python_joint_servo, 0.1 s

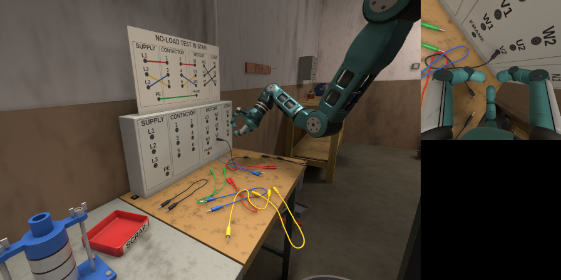R joints 31 20 99 44 -107 35, 575 -154 161, 76 -5 -65, 27 -89 38, 24, tips 0 -20 137, 18 10 136, -18 10 137. Torso joints 677. Base. Camera 147 667 381, 55 -79 -27, -82 -57 -4
arm.servo_j([0.547, 0.347, 1.727, 0.775, -1.868, 0.617])
arm.gripper.move(0.024)
arm.move_thumb(0.000, -0.020, 0.137)
arm.move_index(0.018, 0.010, 0.136)
arm.move_middle(-0.018, 0.010, 0.137)
torso.move(0.677)
base.move(0.000, 0.000, 0.000)

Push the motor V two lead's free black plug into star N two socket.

arm.servo_j([0.505, 0.276, 1.865, 0.695, -1.803, 0.850])
arm.move_index(0.018, 0.011, 0.136)
arm.move_middle(-0.018, 0.010, 0.136)
